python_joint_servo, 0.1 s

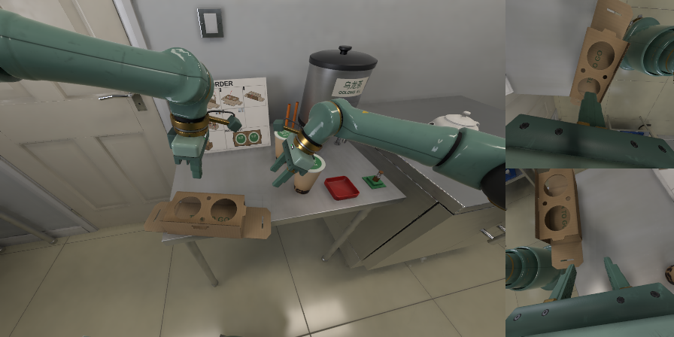R joints 100 24 -91 84 -93 77 -66, 538 -2 127, -9 49 -87, 98 17 0, 52. L joints 137 36 -121 112 143 -97 14, 452 193 194, -5 13 -99, -98 -18 3, 0. Torso joints 251. Base. Camera 185 13 489, 71 11 -69, 15 -99 0
right.servo_j([1.745, 0.411, -1.595, 1.469, -1.621, 1.348, -1.152])
right.gripper.move(0.052)
left.servo_j([2.395, 0.637, -2.107, 1.957, 2.495, -1.699, 0.247])
left.gripper.move(0.000)
torso.move(0.251)
base.move(0.000, 0.000, 0.000)

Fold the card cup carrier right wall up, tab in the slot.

right.servo_j([1.732, 0.406, -1.601, 1.459, -1.625, 1.342, -1.159])
left.servo_j([2.401, 0.633, -2.109, 1.953, 2.507, -1.705, 0.246])
